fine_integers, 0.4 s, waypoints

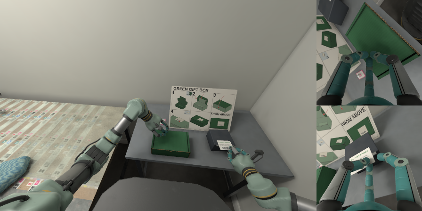R 462 -363 80, 91 -3 -42, -38 -52 -77, 13, tips 0 -7 146, 26 15 147, -6 4 146. L 513 12 118, 3 -58 -81, -94 26 -22, 6, tips 0 11 147, 10 -6 146, -10 -5 146. Base. Head 6 41. Camera 109 7 681, 75 8 -66, 10 -99 0
46229,-36339,8019,-19895,11454,-12934,1323,0,-691,14610,2575,1530,14681,-590,373,14598,51279,1244,11814,15714,-22128,7327,589,0,1089,14681,951,-561,14618,-951,-536,14637,0,0,0,1002,7201

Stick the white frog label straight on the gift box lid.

46697,-36479,8824,-21950,12395,-11040,0,0,-104,14304,2628,1542,14684,472,-309,13835,51279,1245,11772,15715,-22128,7324,646,0,1107,14688,977,-587,14634,-977,-563,14653,9,-1,-2,1009,7200
